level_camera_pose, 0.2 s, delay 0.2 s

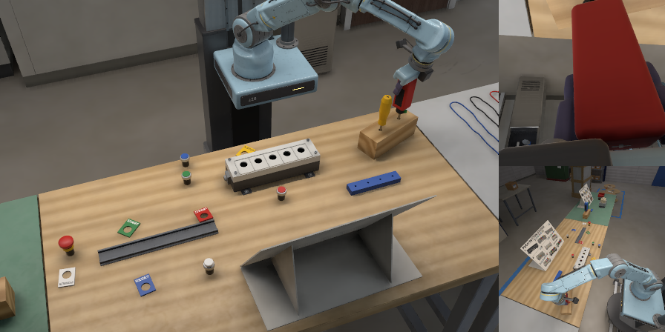R 460 987 1335, -16 97 20, -78 -1 -62, 41. Base. Camera 1170, -1 70 71, 100 2 0
R615747584484597520422499438041 B500500500

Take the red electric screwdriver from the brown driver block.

R614728583484597519422499438032
